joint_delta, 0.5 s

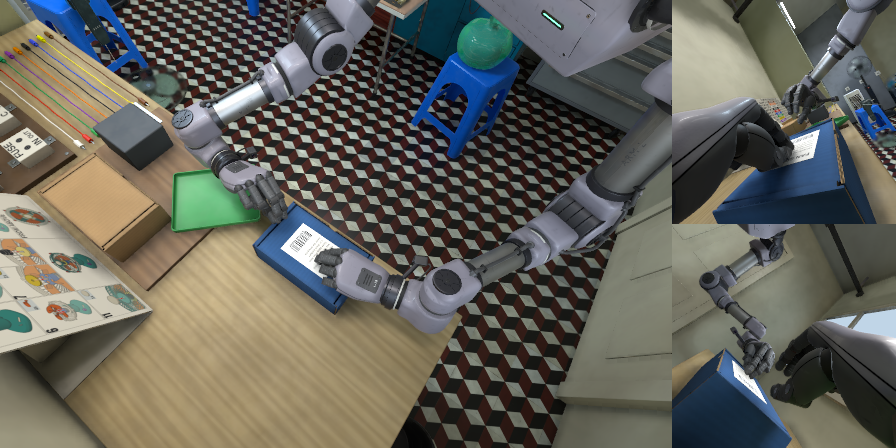R joints 40 0 36 92 -107 -116, 496 -13 919, -10 86 -50, -31 45 83, 20, tips 14 27 125, 22 61 126, 5 61 125, -11 40 66, -27 38 59. L joints -9 10 104 88 -52 -71, 442 105 880, 36 -63 -68, -50 49 -71, 0, tips 15 -47 122, 21 -54 127, 5 -54 127, -11 -40 63, -27 -38 56. Torso joints 520. Base. Camera 568 300 1506, -26 -37 -89, -88 48 6

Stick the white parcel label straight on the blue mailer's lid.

R492508523510494517495t501506499i500500500m500500500r500500500l500500500 L499498494495500498500t500500500i499509497m500507496r500500500l500500499 B500500500
